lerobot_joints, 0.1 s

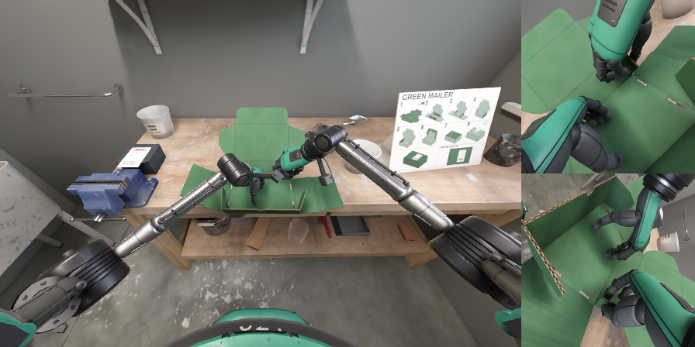R joints 46 35 -47 95 56 -70 -53, 542 -122 54, 39 -24 -89, 12 97 -21, 18, tips 16 46 123, 22 58 123, 4 100 125, -12 88 122, -27 70 109. L joints 37 23 -51 103 23 -77 43, 478 8 19, -8 -9 -99, -97 23 5, 59, tips 15 -9 125, 22 -84 125, 4 -82 124, -12 -85 121, -28 -87 109. Torso joints 325. Base. Head 0 43. Camera 99 0 504, 70 0 -71, 0 -100 0
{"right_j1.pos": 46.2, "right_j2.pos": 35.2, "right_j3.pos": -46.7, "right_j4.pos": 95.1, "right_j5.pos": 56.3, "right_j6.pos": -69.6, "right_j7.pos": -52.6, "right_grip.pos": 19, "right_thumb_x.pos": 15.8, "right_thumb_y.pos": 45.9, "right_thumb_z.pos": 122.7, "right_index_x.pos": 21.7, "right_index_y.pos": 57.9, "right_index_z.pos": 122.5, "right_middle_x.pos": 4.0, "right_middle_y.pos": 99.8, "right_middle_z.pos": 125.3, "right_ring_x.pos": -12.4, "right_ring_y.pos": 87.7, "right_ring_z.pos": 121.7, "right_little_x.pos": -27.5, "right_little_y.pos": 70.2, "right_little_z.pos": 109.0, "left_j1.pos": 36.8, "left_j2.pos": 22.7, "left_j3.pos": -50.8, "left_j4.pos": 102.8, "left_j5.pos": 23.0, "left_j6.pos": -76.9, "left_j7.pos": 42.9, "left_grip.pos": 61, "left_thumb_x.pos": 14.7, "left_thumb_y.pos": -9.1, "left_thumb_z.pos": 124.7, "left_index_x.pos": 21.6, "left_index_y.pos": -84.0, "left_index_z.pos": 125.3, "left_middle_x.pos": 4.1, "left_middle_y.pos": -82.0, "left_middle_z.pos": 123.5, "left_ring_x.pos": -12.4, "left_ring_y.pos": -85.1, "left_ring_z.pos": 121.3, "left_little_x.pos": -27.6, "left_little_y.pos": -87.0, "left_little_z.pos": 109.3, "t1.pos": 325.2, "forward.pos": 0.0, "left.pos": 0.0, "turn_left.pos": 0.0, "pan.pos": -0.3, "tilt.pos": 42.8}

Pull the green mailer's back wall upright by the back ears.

{"right_j1.pos": 45.6, "right_j2.pos": 35.1, "right_j3.pos": -49.8, "right_j4.pos": 98.0, "right_j5.pos": 49.4, "right_j6.pos": -71.4, "right_j7.pos": -47.5, "right_grip.pos": 3, "right_thumb_x.pos": 18.0, "right_thumb_y.pos": 69.9, "right_thumb_z.pos": 110.1, "right_index_x.pos": 20.5, "right_index_y.pos": 41.0, "right_index_z.pos": 115.1, "right_middle_x.pos": 4.0, "right_middle_y.pos": 99.4, "right_middle_z.pos": 124.8, "right_ring_x.pos": -12.4, "right_ring_y.pos": 87.8, "right_ring_z.pos": 121.7, "right_little_x.pos": -27.5, "right_little_y.pos": 70.1, "right_little_z.pos": 109.0, "left_j1.pos": 36.8, "left_j2.pos": 21.9, "left_j3.pos": -51.1, "left_j4.pos": 99.2, "left_j5.pos": 25.2, "left_j6.pos": -76.5, "left_j7.pos": 41.4, "left_grip.pos": 72, "left_thumb_x.pos": 14.8, "left_thumb_y.pos": -9.1, "left_thumb_z.pos": 124.8, "left_index_x.pos": 21.9, "left_index_y.pos": -82.6, "left_index_z.pos": 126.2, "left_middle_x.pos": 4.0, "left_middle_y.pos": -103.9, "left_middle_z.pos": 126.8, "left_ring_x.pos": -12.5, "left_ring_y.pos": -85.1, "left_ring_z.pos": 121.3, "left_little_x.pos": -27.6, "left_little_y.pos": -87.0, "left_little_z.pos": 109.4, "t1.pos": 324.3, "forward.pos": -0.1, "left.pos": 0.0, "turn_left.pos": 0.0, "pan.pos": -0.3, "tilt.pos": 42.8}
